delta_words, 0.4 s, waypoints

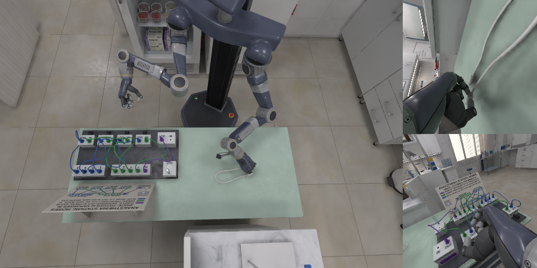R -292 961 522, 56 64 -52, -68 0 -73, 17, tips 17 25 107, 17 69 108, 6 44 74, -10 40 66, -21 39 60. L 334 1200 271, 60 77 20, -32 -1 95, 2, tips 18 -34 106, 18 -58 108, 7 -44 67, -9 -40 60, -21 -39 54. Base. Camera 1963, 4 93 36, 100 -4 0

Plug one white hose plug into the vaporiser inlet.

R right 0 close 1t500500500m500500500r500500500l501500499 L up 19 cw 1 close 2t501493497i501508496m500499497r500499498l500500498 B500500500
